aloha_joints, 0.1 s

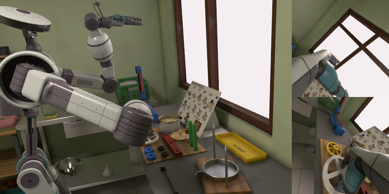R joints 71 47 -91 121 31 -56 44, 551 -50 35, 8 -8 -99, 75 66 1, 12, tips 24 34 134, 26 80 135, 9 55 80. L joints 75 16 -16 134 17 -110 112, 610 95 721, 71 -68 -17, -69 -72 3, 119, tips 21 14 152, 30 -130 154, 6 -130 154. Torso joints 555. Base. Camera 109 -1245 631, 35 90 -26, 92 -38 -11
[1.301, 0.286, -0.286, 2.339, 0.303, -1.917, 1.948, 1.00, 0.021, 0.014, 0.152, 0.030, -0.130, 0.154, 0.006, -0.130, 0.154, 1.244, 0.825, -1.587, 2.109, 0.548, -0.970, 0.766, 0.10, 0.024, 0.034, 0.134, 0.026, 0.080, 0.135, 0.009, 0.055, 0.080, 0.555, 0.000, 0.000, 0.000]

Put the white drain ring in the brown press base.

[1.300, 0.286, -0.287, 2.339, 0.303, -1.917, 1.948, 1.00, 0.021, 0.013, 0.152, 0.030, -0.130, 0.154, 0.006, -0.130, 0.154, 1.245, 0.826, -1.586, 2.111, 0.548, -0.971, 0.766, 0.00, 0.024, 0.038, 0.132, 0.027, 0.076, 0.134, 0.009, 0.055, 0.080, 0.555, 0.000, 0.000, 0.000]
